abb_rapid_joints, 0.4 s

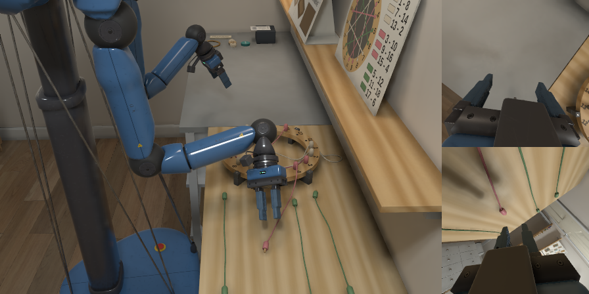R joints -3 0 105 -49 -105 -66, 422 -360 846, -5 -73 -68, 84 -40 37, 28. L joints 34 -10 134 4 -97 -11, 388 403 903, 42 20 -89, 37 -93 -3, 94. Torso joints 651. Base. Camera 215 -1175 1578, 9 84 -53, 99 -12 -2
T_ROB_R: MoveAbsJ [-3.2,-0.1,104.8,-49.1,-105.0,-66.5], vmax, fine, tool0;
T_ROB_R: g_MoveTo 27.8;
T_ROB_L: MoveAbsJ [34.0,-9.7,134.3,4.3,-97.1,-11.3], vmax, fine, tool0;
T_ROB_L: g_MoveTo 94.0;
Set_torso [651.4];
Set_base [0.0,0.0,0.0];

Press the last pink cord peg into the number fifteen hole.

T_ROB_R: MoveAbsJ [-0.8,4.7,91.8,-52.8,-108.8,-82.4], vmax, fine, tool0;
Set_base [-0.1,0.0,0.0];
